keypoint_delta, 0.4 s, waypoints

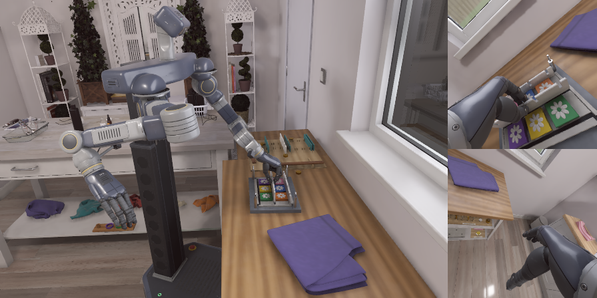R -328 501 726, 0 100 0, 79 0 -61, 96, tips 15 -12 123, 21 106 124, 4 106 125, -13 107 122, -28 104 102. L 181 676 1182, 5 100 -4, -100 5 6, 1, tips 15 -38 124, 23 -53 126, 6 -54 125, -10 -43 56, -22 -42 51. Base. Camera 755, -2 40 92, 100 5 0

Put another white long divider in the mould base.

R500500500 L498503499506500502497501503t504478491i497513495m500509495r500500500l500500500 B500500500
